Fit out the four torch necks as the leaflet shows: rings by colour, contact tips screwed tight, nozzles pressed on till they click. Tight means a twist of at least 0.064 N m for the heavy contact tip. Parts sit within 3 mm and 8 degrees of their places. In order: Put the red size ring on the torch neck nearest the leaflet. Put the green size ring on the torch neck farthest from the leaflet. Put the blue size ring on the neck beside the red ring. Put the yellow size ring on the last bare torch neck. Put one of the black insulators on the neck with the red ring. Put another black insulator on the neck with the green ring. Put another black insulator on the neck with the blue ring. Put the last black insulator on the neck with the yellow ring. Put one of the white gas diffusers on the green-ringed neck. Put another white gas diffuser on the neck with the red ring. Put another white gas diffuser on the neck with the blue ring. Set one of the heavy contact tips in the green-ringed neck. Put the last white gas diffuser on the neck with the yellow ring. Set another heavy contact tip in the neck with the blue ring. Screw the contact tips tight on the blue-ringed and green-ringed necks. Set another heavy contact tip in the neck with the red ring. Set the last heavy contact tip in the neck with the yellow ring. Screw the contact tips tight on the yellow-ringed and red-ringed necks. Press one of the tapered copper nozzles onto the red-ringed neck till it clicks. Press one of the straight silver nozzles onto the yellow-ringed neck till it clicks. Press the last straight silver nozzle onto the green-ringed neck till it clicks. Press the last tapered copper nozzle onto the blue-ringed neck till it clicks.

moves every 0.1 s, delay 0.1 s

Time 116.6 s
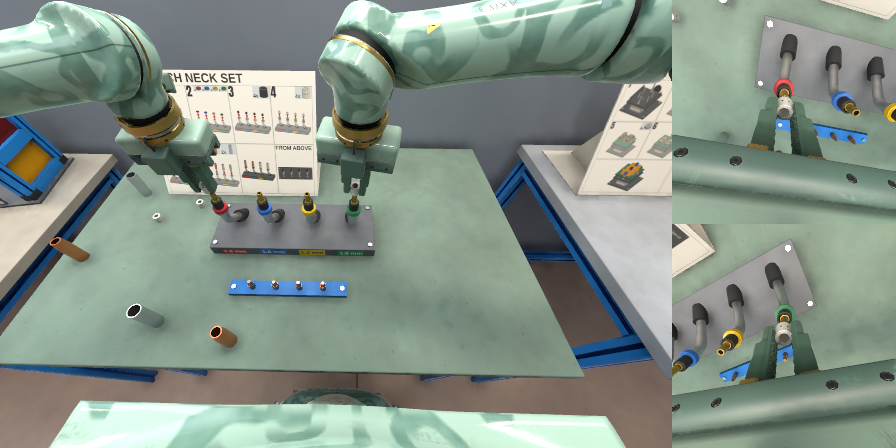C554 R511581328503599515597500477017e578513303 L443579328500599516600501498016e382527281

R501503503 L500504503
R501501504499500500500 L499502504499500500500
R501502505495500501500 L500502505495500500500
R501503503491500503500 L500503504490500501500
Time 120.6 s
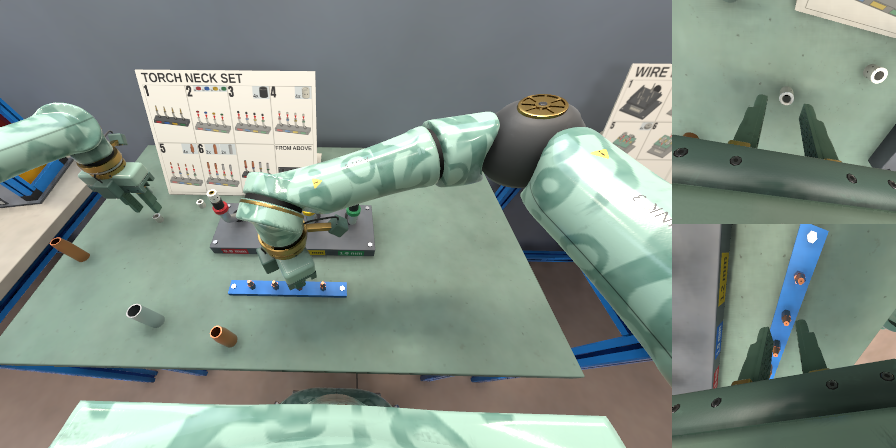C554 R483612300500600500549500413027e553540307 L386616346500600500600500498037e378545275

L501499500
hold
L501499500
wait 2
R501513499 L502509499
R501526497 L503518498
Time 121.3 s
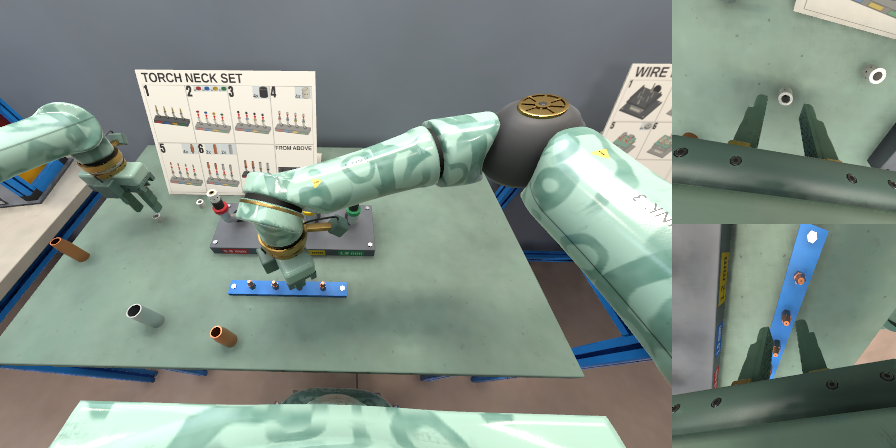C554 R483612300499600500549500413027e553540307 L387616346500600500600500498037e378545275

R500527498 L502521498
R500520499 L500517499
R500511499 L500511499
R500505499500500500494 L500504500500500500494
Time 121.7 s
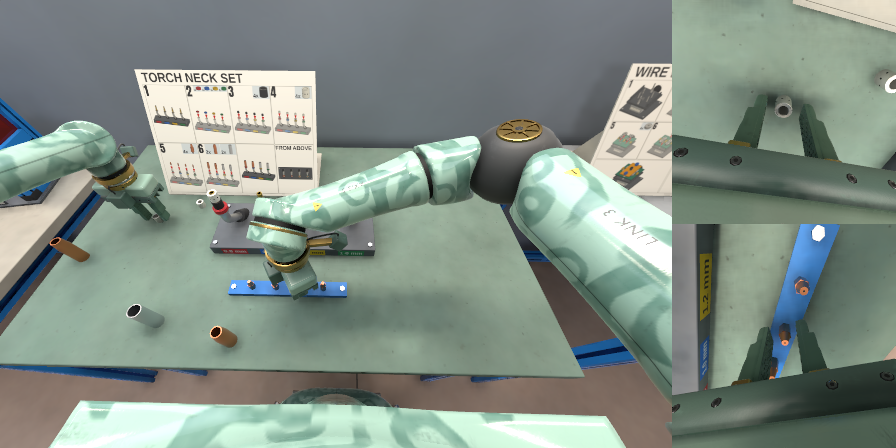C554 R483623299500600500549500413027e552546306 L387624346500600500600500498037e379549276

hold
L500500499
hold
R501499500500500500479 L500499499500500501469
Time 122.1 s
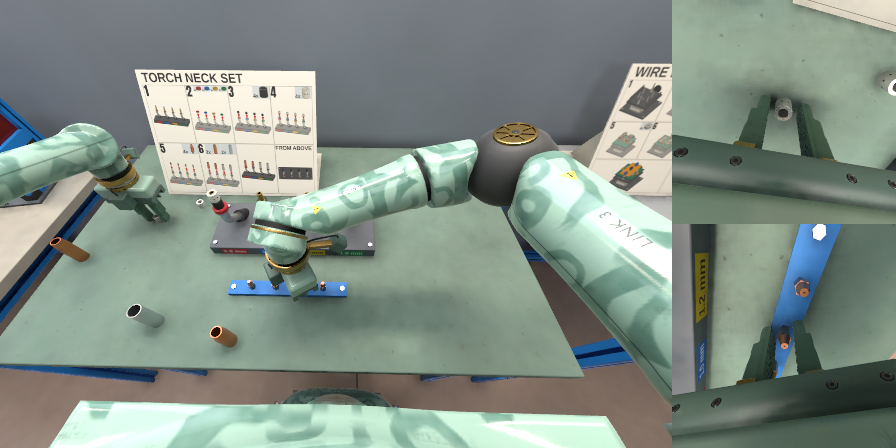C554 R483624299500600500549500413021e552547306 L387625346500600500600500498031e379549276

hold
hold
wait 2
R500498499 L500498500
R500496499 L500496500
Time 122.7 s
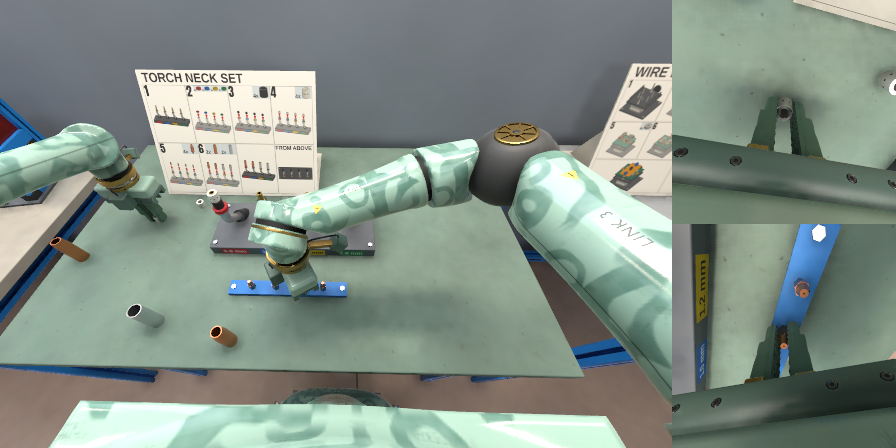C554 R483624299500600500549500413010e552547306 L387625346500600500600500498016e379549276

R500494499 L500494500
R500491499 L501490499
R501484499500499500500 L501483499
R504476500500496500500 L503475499e496487498
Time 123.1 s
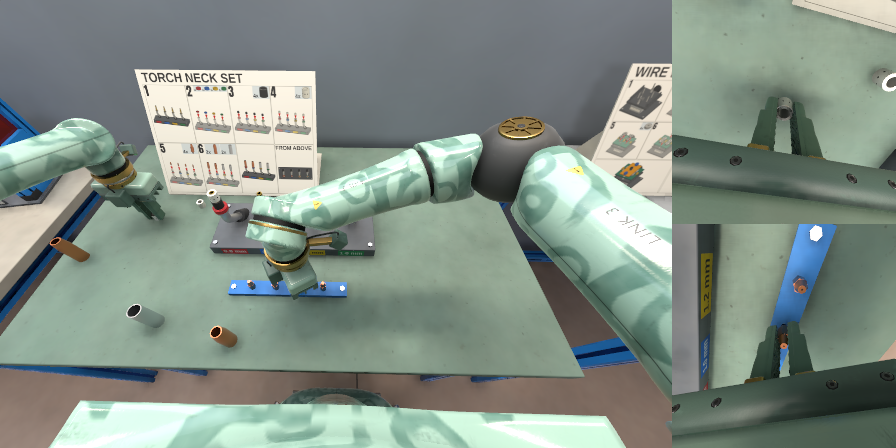C554 R483621299500600500549500413010e552545307 L387622346500600500600500498016e379548276

R513468500500487499500 L510465497e495483497
R523461499500477499500 L518457496e495482495
R531459498500469500500 L526455494500500499500e497483498
R535460498500464500500 L533458492
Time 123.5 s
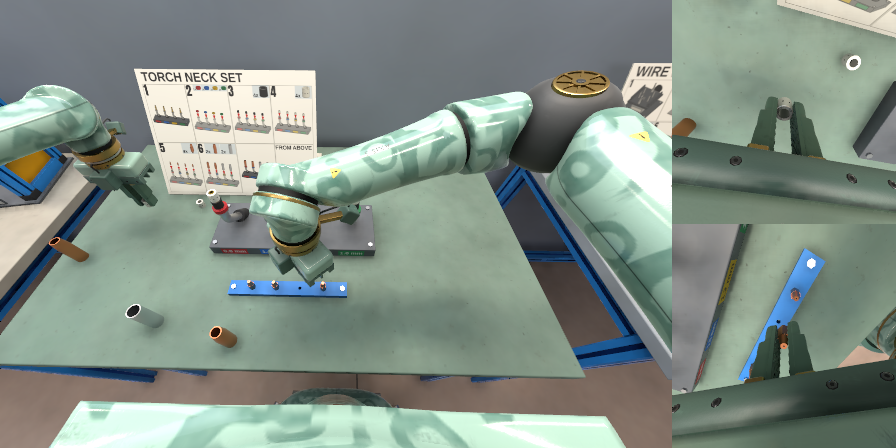C554 R490606299500600500569500427010e558535308 L393605345499600501600501498016e377541274

R537463499500462499500 L538462492
R538464499500461498500 L541466491
R539464499500459498500 L544469491
R540465499499459499500 L546472490
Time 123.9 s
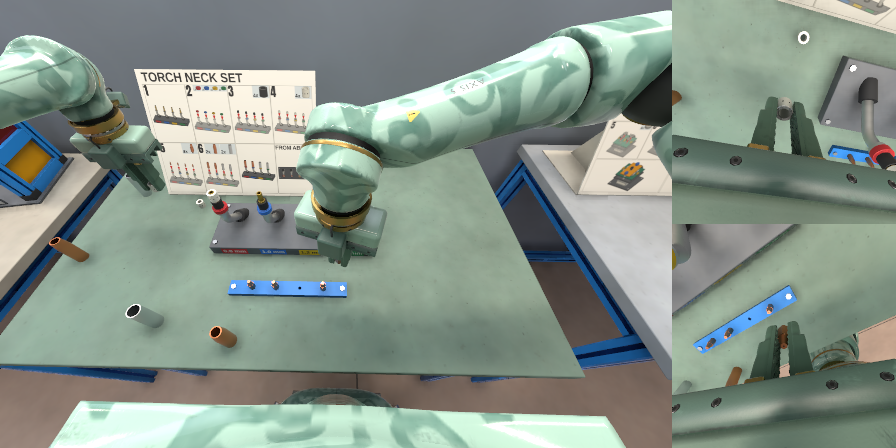C554 R506590299500600501597500476010e574519305 L409590341500600501600500498016e377535275

R541466499499459499500 L547474490
R539467499500460499500 L548476489
R532472499500466499500 L549478489
R524479499499475498500 L549480489
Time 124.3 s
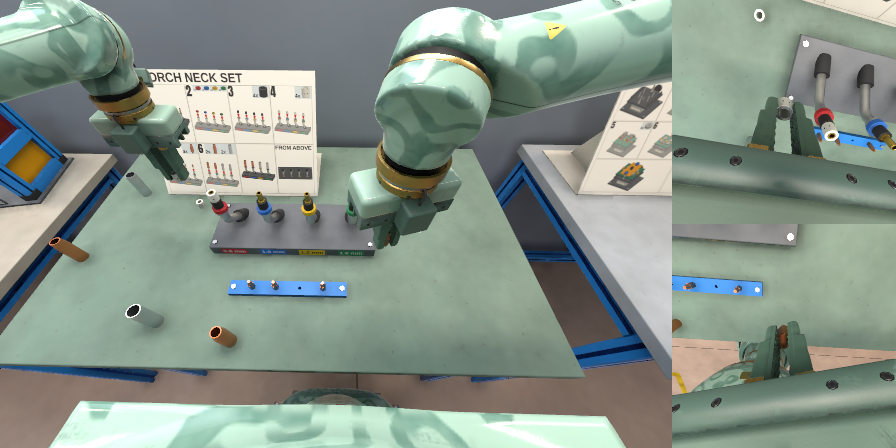C554 R522575299499600501594501534010e591508297 L429579337500600501600501498016e381529280

R513489499499487499500 L550482489
R504497500500496499500 L550484489
R501499500 L550487490
L549490490
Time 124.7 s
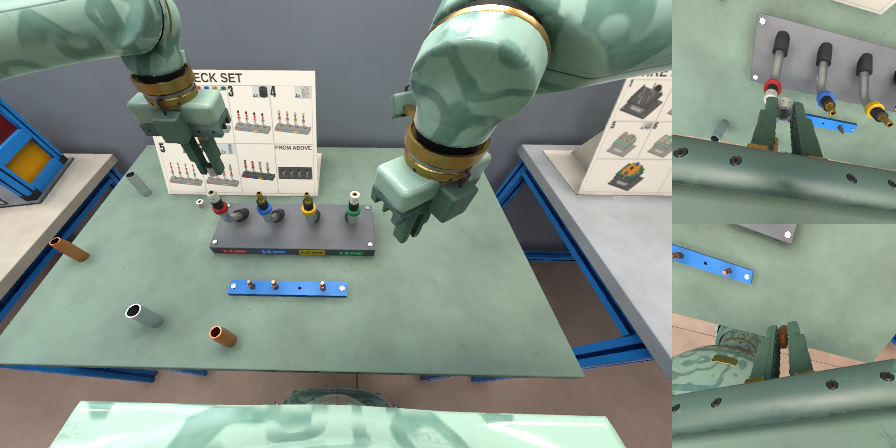C554 R527572299501600500587500549010e597505292 L450572333499600500600501498016e390522288

L541495491
R500500499 L529501493
L515502496
hold
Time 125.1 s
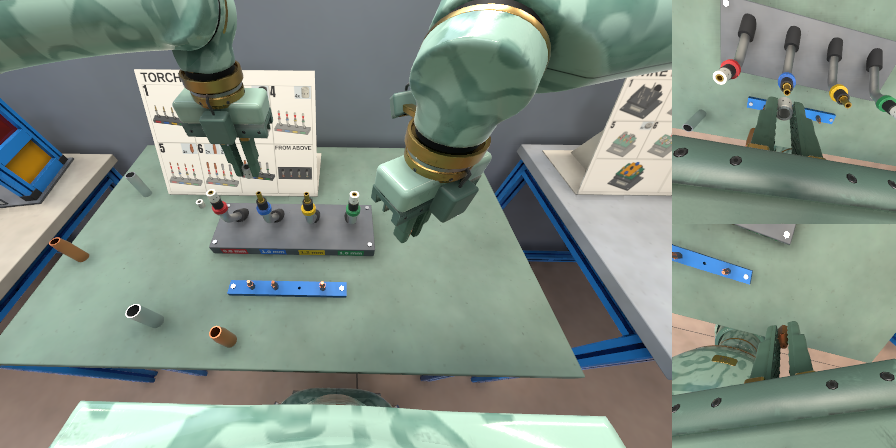C554 R527571299501600500587499549010e597504292 L466571329499600500600501498016e401518295

hold
hold
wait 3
L499500500
hold
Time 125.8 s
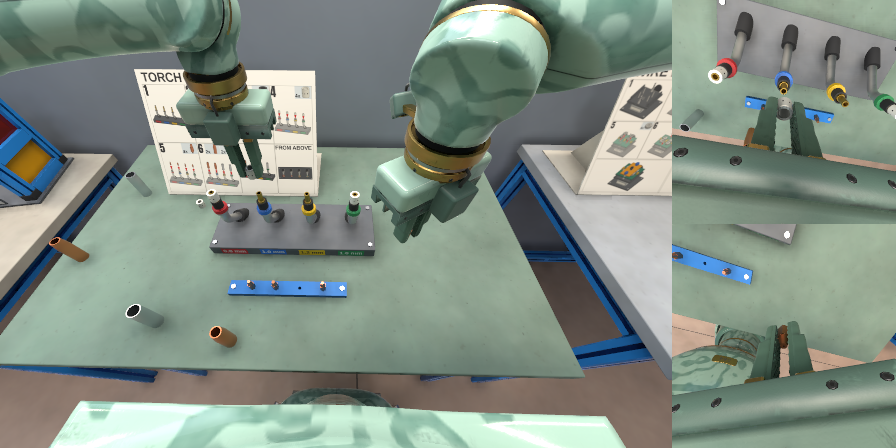C554 R527571299501600500587499549010e597504292 L466571329500600500600500498016e401518296

hold
hold
L500509497504500500500
L500518495508500500500
L500519495510500500500
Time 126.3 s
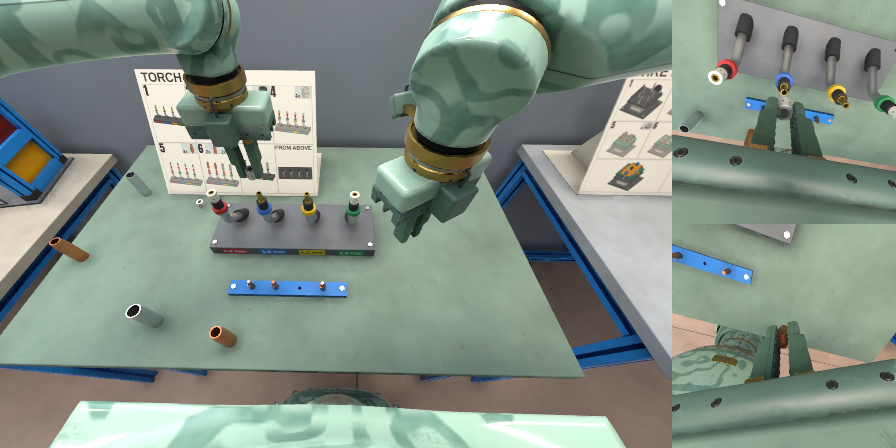C554 R527572299500600500587500549010e597504292 L466572329500600502600500498016e401519295

L500516497510500499500
L500513498509500499500
L500509499506500500500
L500505501503500500500
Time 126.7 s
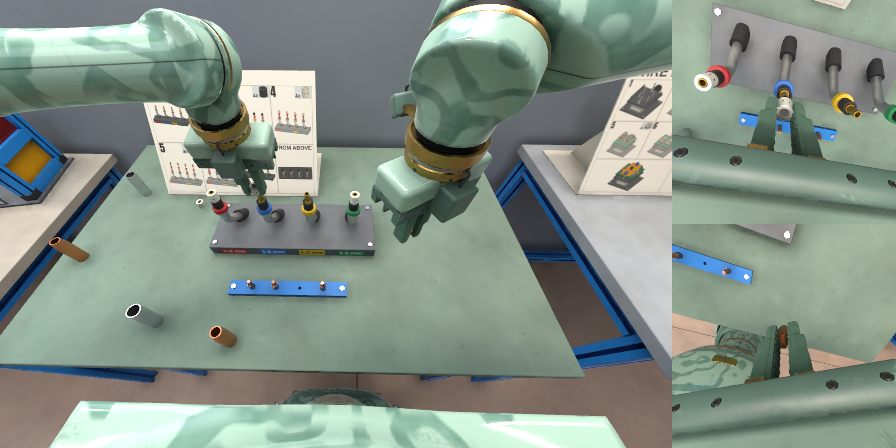C554 R527571299500600500587500549010e597504292 L466580328500599517600500498016e397523294

L500503504
L500502505497500500500
L500503505492500501500
L499503502488500501500
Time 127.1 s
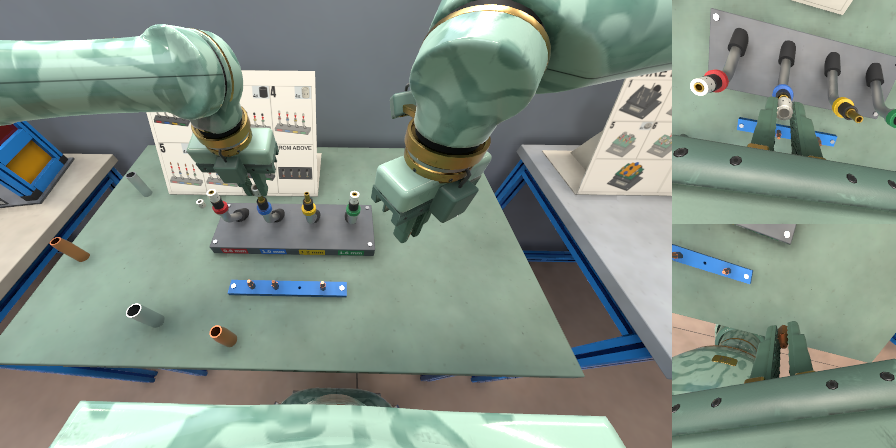C554 R527571299501600500587499549010e597504292 L466581329501599517600500498016e397525295

L499503501487500500500
L500503500492500500500
hold
hold
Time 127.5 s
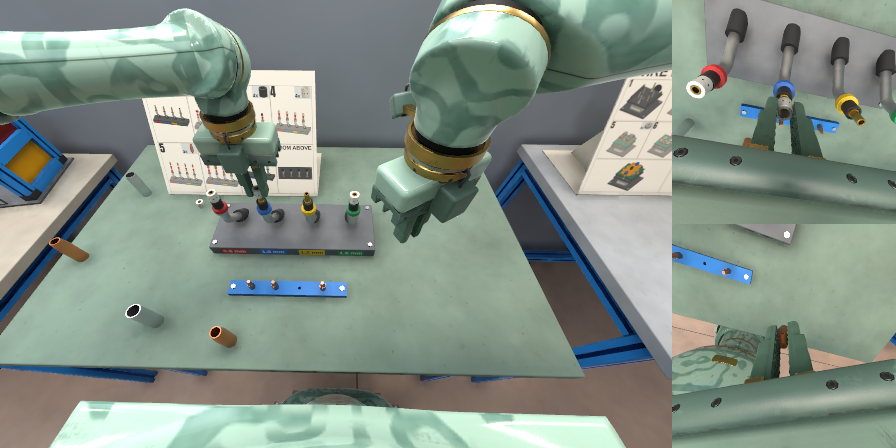C554 R527572298501600500587499549010e597504292 L466583329500600500600500498016e400525297

L500499500500500500500
L500500500
L500503500
L500507499
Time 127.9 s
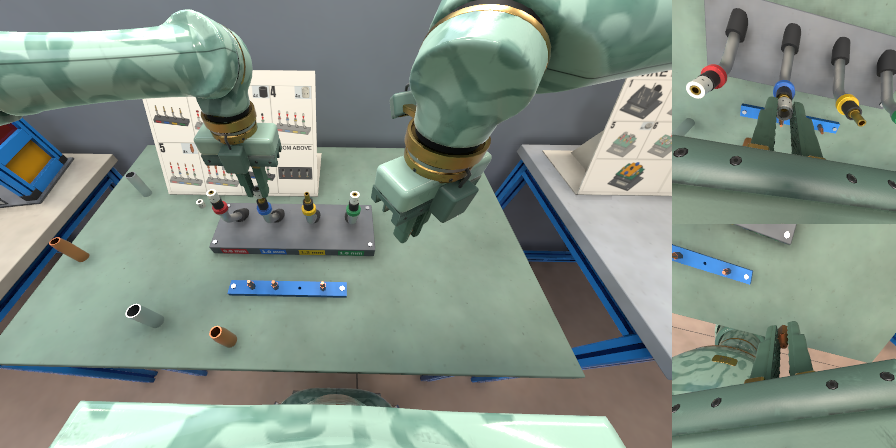C554 R527571299501600500587499549010e597504292 L466583329500600500600500498016e401525297

L500508499
L500506500
hold
L500500499500500500521
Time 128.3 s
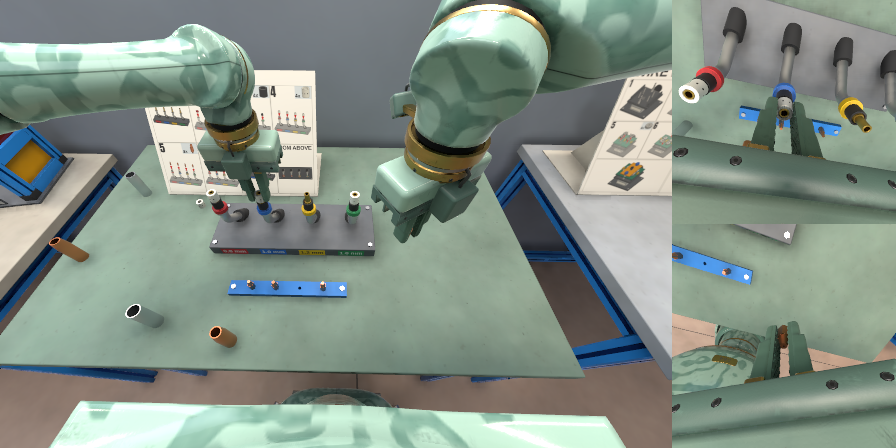C554 R527572298501600500587500549010e597504292 L466585329500600500600500498016e401526297

L500498499
L500495500
L500489500
L499484500
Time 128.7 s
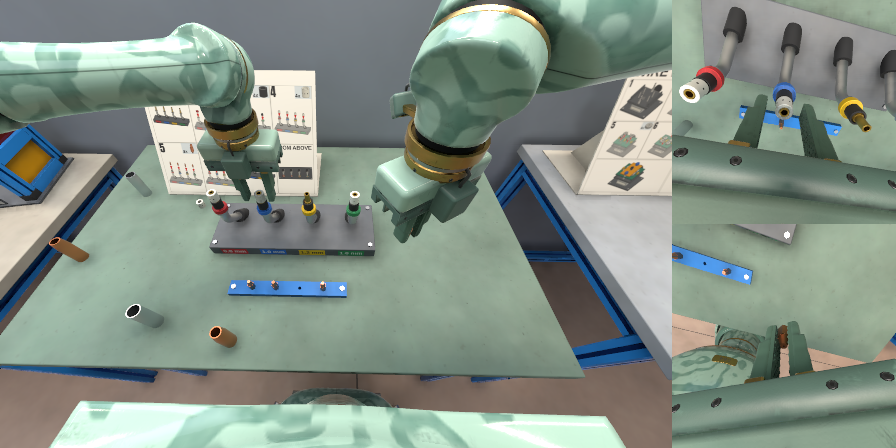C554 R527572298501600500587500549010e597504292 L466585329500600500600500498037e401526297

L492478503
L483475509
L470486515
L460501520
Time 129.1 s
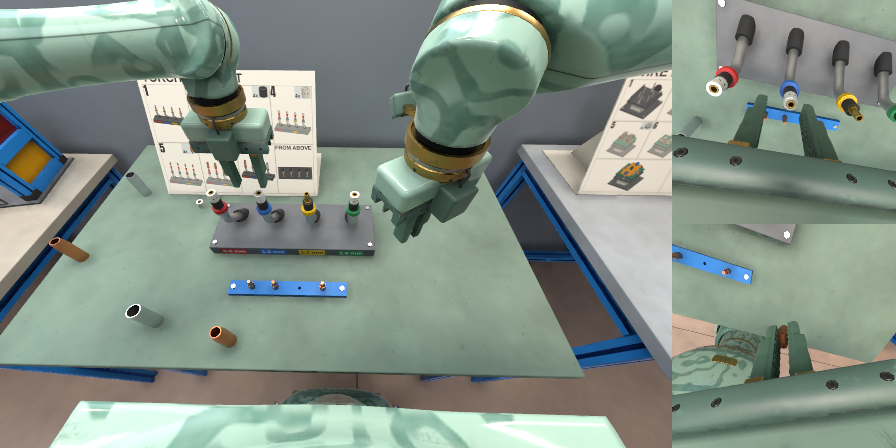C554 R527571299500600500587500549010e597504292 L462576331500600500600500498037e399521295

L455513523
L456519523
L458523521
L459525520
